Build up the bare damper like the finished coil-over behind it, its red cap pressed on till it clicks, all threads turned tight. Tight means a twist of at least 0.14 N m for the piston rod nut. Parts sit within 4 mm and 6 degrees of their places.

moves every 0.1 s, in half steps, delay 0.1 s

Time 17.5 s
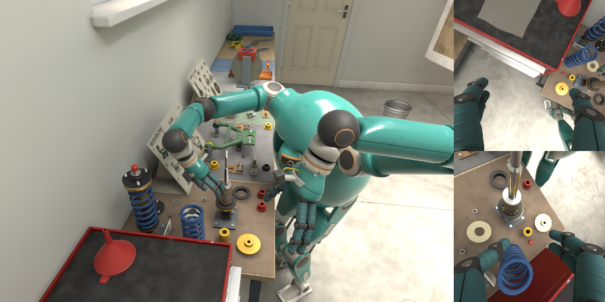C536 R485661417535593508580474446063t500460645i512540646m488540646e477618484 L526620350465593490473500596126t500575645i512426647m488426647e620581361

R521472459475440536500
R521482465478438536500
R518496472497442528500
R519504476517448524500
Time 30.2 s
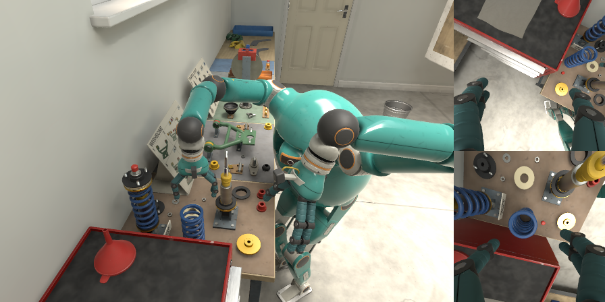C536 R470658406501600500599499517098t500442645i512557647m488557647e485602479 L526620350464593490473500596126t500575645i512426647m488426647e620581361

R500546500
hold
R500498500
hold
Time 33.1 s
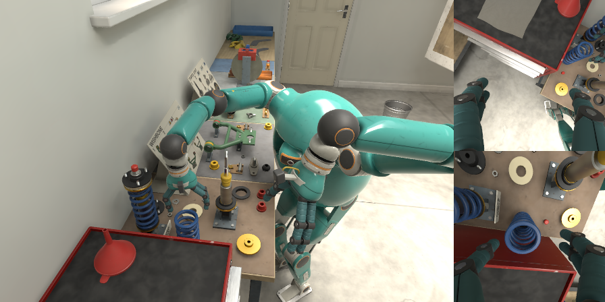C536 R465667403510599501599490504098t500442645i512557647m488557647e490611470 L526620350464593490473500596126t500575645i512426647m488426647e620581361

hold
hold
hold
R498524501
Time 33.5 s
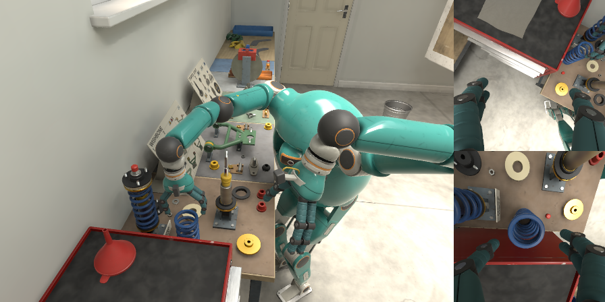C536 R464667401511599500599489500098t500442645i512557647m488557647e491612468 L526620350464593490473500596126t500575645i512426647m488426647e620581361

R498548501
R498550501
R500536500
R500528500
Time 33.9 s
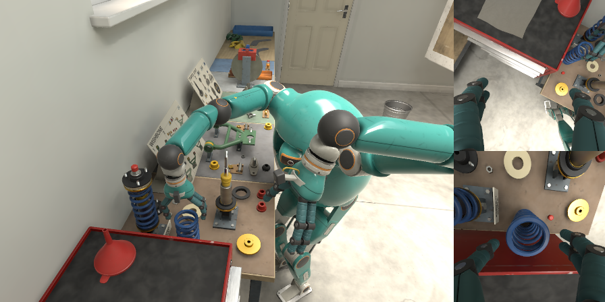C536 R464675401510599500599490500098t500442645i512557647m488557647e489616469 L526620350464593490473500596126t500575645i512426647m488426647e620581361

R500526500
R500516500
hold
hold
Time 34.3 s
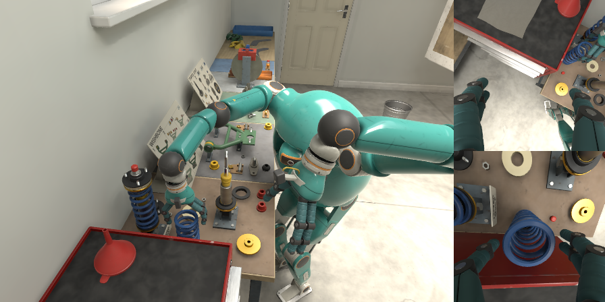C536 R464680401510599500599490500098t500442645i512557647m488557647e489618470 L526620350464593490473500596126t500575645i512426647m488426647e620581361

Rt500505500i500496500m500496500
Rt500513500i500489500m500488500
Ri500488500m500488500
Ri500488500m500488500
Rt500504500i500489500m500490500
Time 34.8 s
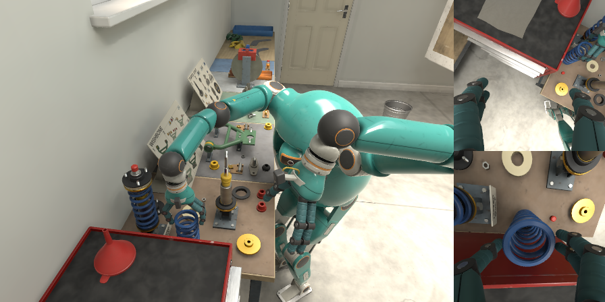C536 R464680401510599500599490500076t500453645i512547647m488546646e489618470 L526620350464593490473500596126t500575645i512426647m488426647e620581361

Rt500503500i500495500m500495500
Rt500505500i500501500m500501500
Rt500501500i500495500m500495500
Rt500514499i500484498m500484498
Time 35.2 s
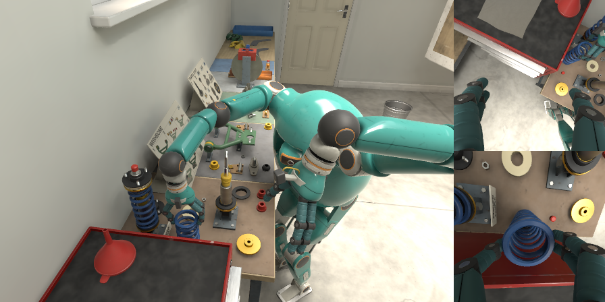C536 R464680401510599500599490500071t500455646i512544647m488543647e488618470 L526620350464593490473500596126t500575645i512426647m488426647e620581361

Rt500526495i500474495m500474495
Rt500530494i500473495m500474495
Rt500534492i500470494m500471494
Rt500533492
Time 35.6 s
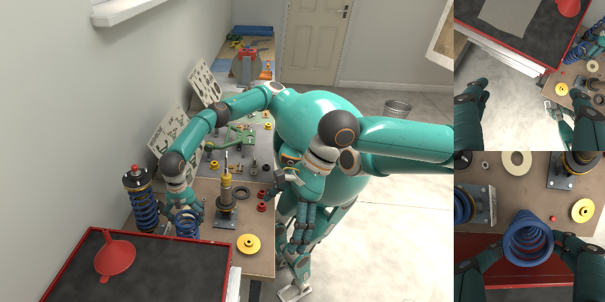C536 R464680401511599500599489500065t500457645i512541646m488539646e489618470 L526620350464593490473500596126t500575645i512426647m488426647e620581361

Rt500532493
Rt500530493i500471494m500472494
Rt500529494i500472495m500473495
Rt500528494i500473495m500474495
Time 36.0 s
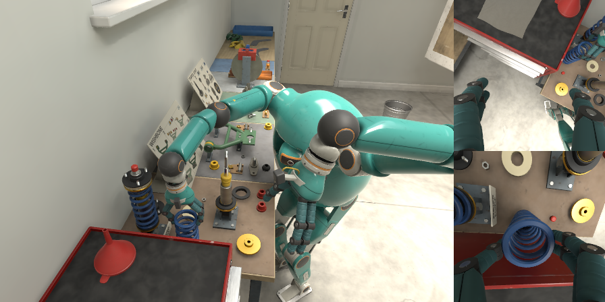C536 R464680401511599500599489500065t500458645i512540646m488539646e489618470 L526620350464593490473500596126t500575645i512426647m488426647e620581361

Rt500527495i500474495m500475495
hold
Rt500526495m500476495
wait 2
R500480500
R501456502
R504416505e504450505
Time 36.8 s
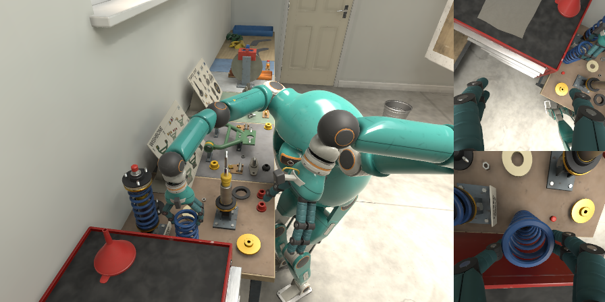C536 R464678401511599500599489500065t500457645i512540646m488539646e489617470 L526620350464593490473500596126t500575645i512426647m488426647e620581361

R506384513500502500500e504434512
R509384521499514498500e493432526
R512404527497526497500e482438538
R513408531499530496500e485442548
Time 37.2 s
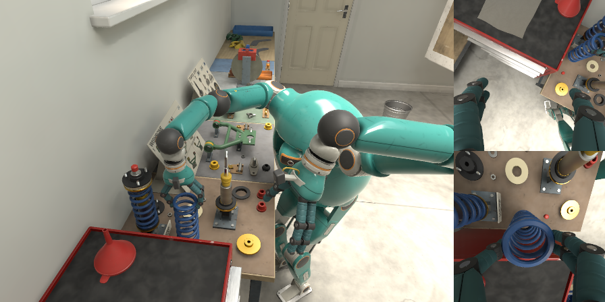C536 R466657404511599499599489493065t500457645i512540646m488539646e487603475 L526620350464593490473500596126t500575645i512426647m488426647e620581361

R515398534499530496500e488442546
R518396537499530496500e497438544
R516394536497530497500
R516400536500530497500
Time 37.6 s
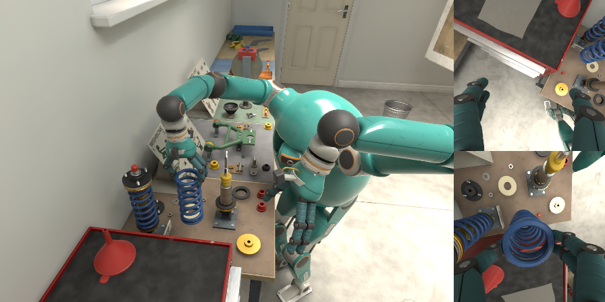C536 R468636412513599495595486471065t500457645i512540646m488539646e485590485 L526620350464593490473500596126t500575645i512426647m488426647e620581361

R516396536499528496500
R516396536499528496500
R518398537497532497500e518448532
R520400538497536497500e521450535
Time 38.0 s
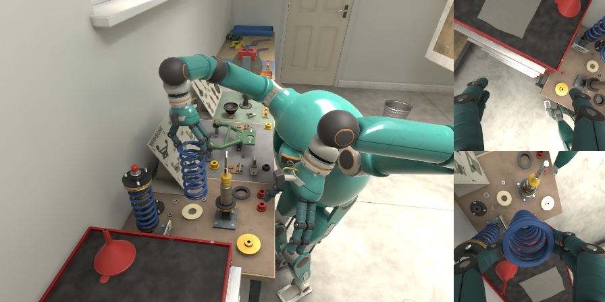C536 R472615419514599491586483451065t500457645i512540646m488539646e488580492 L526620350464593490473500596126t500575645i512426647m488426647e620581361

R521400542499538496500e521454535
R530406546499536496500e520456540
R536412551497532497500e519456552
R551432559497528497500e513460570
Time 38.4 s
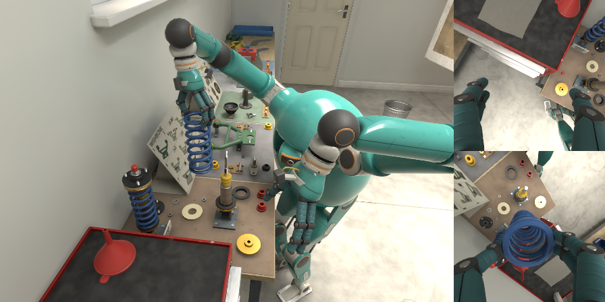C536 R477595428513598486569481430065t500457645i512540647m488539646e491570502 L526620350464593490473500596126t500575645i512426647m488426647e620581361

R562446566497524497500e511462586
R571470571497526497500
R572486565497526497500e494492588
R546494540499516498500
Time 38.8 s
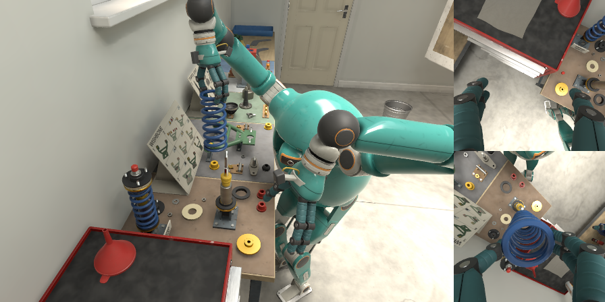C536 R491586443511598482553478418065t500457645i512540647m488539646e492564521 L526620350464593490473500596126t500575645i512426647m488426647e620581361

R516496513
hold
hold
hold
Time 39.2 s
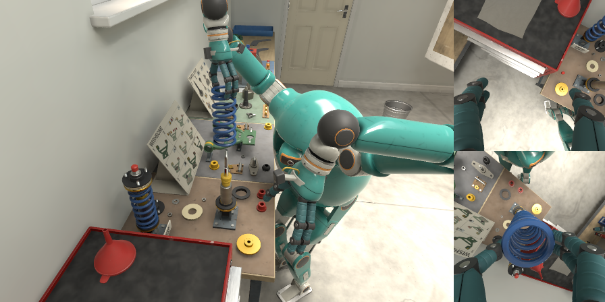C536 R494586446511598481549478416065t500457645i512540647m488539646e491565523 L526620350464593490473500596126t500575645i512426647m488426647e620581361

R500494503499500498500
R504506499500500500500
R511530491503500500500
R514552489504500502500
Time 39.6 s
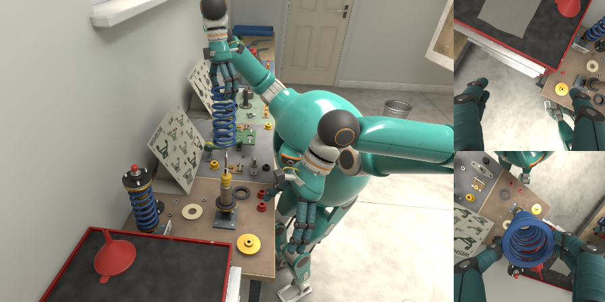C536 R495588446511598481549478416065t500457645i512540647m488539646e490565523 L526620350464593490473500596126t500575645i512426647m488426647e620581361

R510562490505500503500
R505562491505500503500e487512497
R502564490507500502500e489512493
R502564490507500502500e490512490
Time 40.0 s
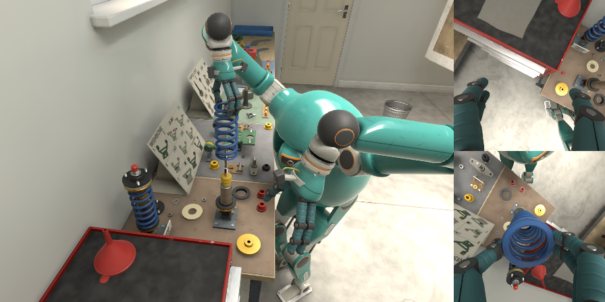C536 R497603443509599486550483415065t500457645i512540647m488539646e487569523 L526620350464593490473500596126t500575645i512426647m488426647e620581361

R502566490508500504500e490514488
R504546492505500503500e494508489
R502520496e496504495
Re501498502
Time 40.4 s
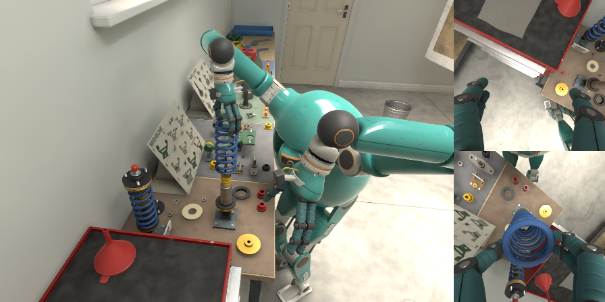C536 R497616441507599491550488414065t500457645i512540647m488539646e485571520 L526620350464593490473500596126t500575645i512426647m488426647e620581361

hold
hold
R501496502
R503504503
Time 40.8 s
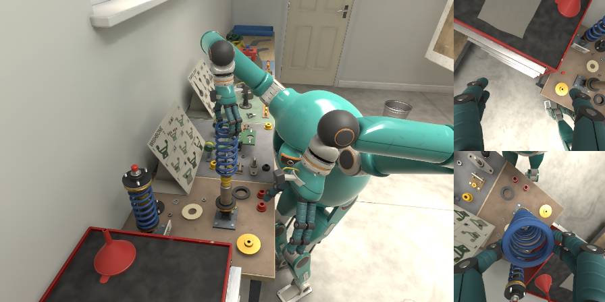C536 R497616441507599490550488414065t500457645i512540647m488539646e485571521 L526620350464593490473500596126t500575645i512426647m488426647e620581361

R501526502
R500548500
R498560501e485518504
R501560502e487516503
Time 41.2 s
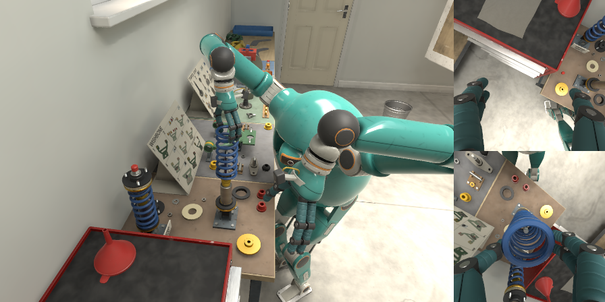C536 R497624442507599490550488414065t500457645i512540647m488539646e483574521 L526620350464593490473500596126t500575645i512426647m488426647e620581361

R501558502e487516500
R503558500e487518497
R500560500e488520495
R500554500e489518493
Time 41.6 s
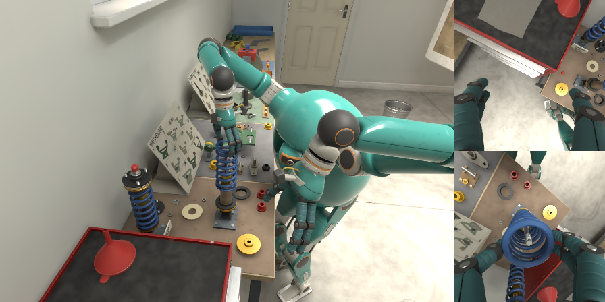C536 R498638442507599491550488414065t500457645i512540647m488539646e480579521 L526620350464593490473500596126t500575645i512426647m488426647e620581361

R501530502
R501506502
hold
hold
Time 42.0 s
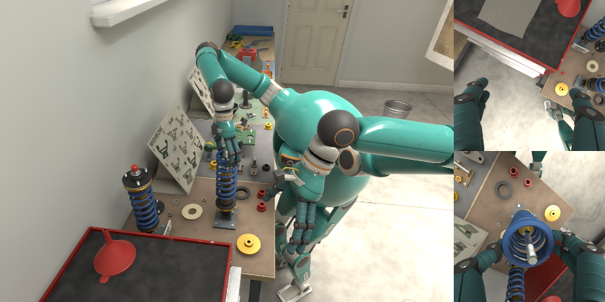C536 R497645442507599490550488414065t500457645i512540647m488539646e479580521 L526620350464593490473500596126t500575645i512426647m488426647e620581361

R500496497
R499502496
R500518497
R500532500
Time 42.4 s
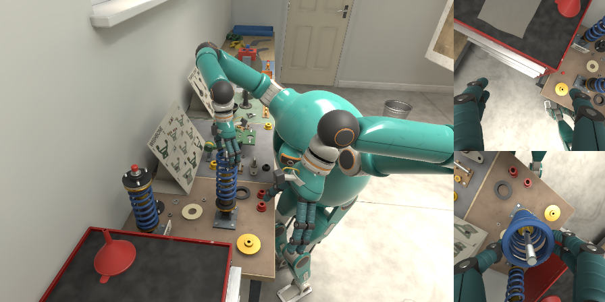C536 R497646441507599490550488414065t500457645i512540647m488539646e478581520 L526620350464593490473500596126t500575645i512426647m488426647e620581361

R500532500
R500524500
R500518500
R501514502e499504496
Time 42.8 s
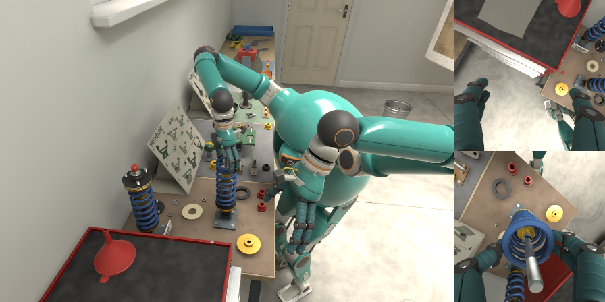C536 R497654441507599490550488414065t500457645i512540647m488539646e476584519 L526620350464593490473500596126t500575645i512426647m488426647e620581361

R501506502e502498496
Re502498499
hold
hold
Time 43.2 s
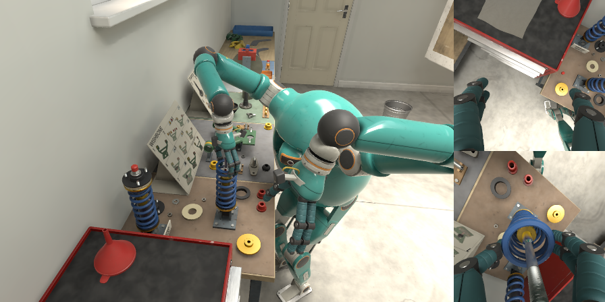C536 R497656441507599490550488414065t500457645i512540647m488539646e476584518 L526620350464593490473500596126t500575645i512426647m488426647e620581361

R500500500t500520497i500481497m500482497
Rt500507500i500493500m500494500
Rt500499500i500501500m500501500
R503498500t500498500i500502500m500502500
Rt500498500i500503500m500503500
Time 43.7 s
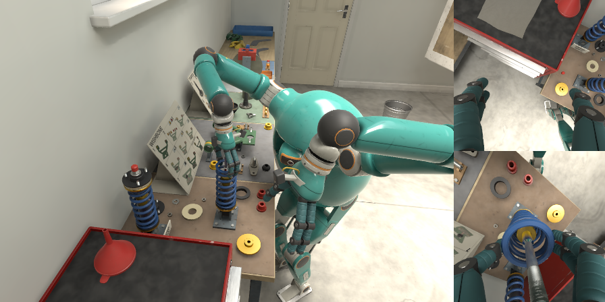C536 R497656441507599490550488414070t500454645i512542647m488541647e476584518 L526620350464593490473500596126t500575645i512426647m488426647e620581361

Rt500497500i500504500m500504500
Rt500489500i500511500m500514500
R501492502t500485500i500513500m500516500
R498460501t500490500m500511499
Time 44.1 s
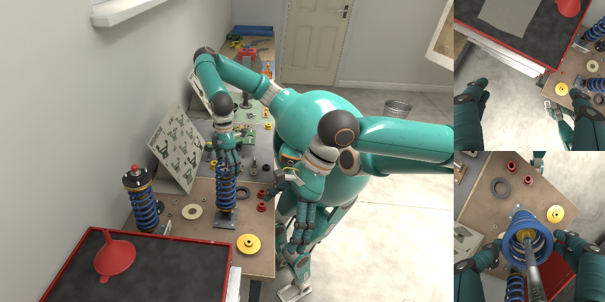C536 R498655441507599490550488414091t500444645i512552647m488553647e476584518 L526620350464593490473500596126t500575645i512426647m488426647e620581361

R498422501t500497500m500504499e519468510
R500394500e528456508
R504390502t500501500
R514432511505496496500t500501500
